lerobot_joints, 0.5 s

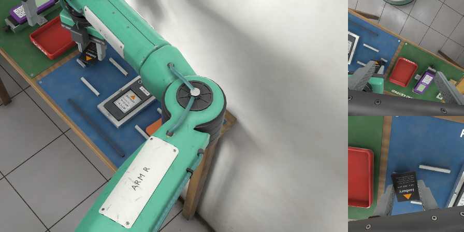R joints 88 5 -93 72 -91 85 64, 636 72 47, 0 0 -100, 6 -100 0, 42. L joints 106 42 -88 108 105 -98 67, 532 177 232, 0 0 -100, 0 100 0, 110. Torso joints 543. Camera 122 -379 919, 46 19 -87, 48 -87 6
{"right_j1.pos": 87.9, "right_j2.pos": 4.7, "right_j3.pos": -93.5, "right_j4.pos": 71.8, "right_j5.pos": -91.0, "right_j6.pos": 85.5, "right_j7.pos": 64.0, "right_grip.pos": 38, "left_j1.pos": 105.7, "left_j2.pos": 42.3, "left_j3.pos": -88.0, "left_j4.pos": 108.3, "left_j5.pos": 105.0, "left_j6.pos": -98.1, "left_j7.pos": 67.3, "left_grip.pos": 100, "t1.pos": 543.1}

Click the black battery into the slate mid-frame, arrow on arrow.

{"right_j1.pos": 88.1, "right_j2.pos": 12.5, "right_j3.pos": -93.8, "right_j4.pos": 81.8, "right_j5.pos": -90.9, "right_j6.pos": 85.5, "right_j7.pos": 10.0, "right_grip.pos": 33, "left_j1.pos": 105.7, "left_j2.pos": 42.4, "left_j3.pos": -88.0, "left_j4.pos": 108.3, "left_j5.pos": 105.0, "left_j6.pos": -98.1, "left_j7.pos": 67.2, "left_grip.pos": 100, "t1.pos": 543.1}
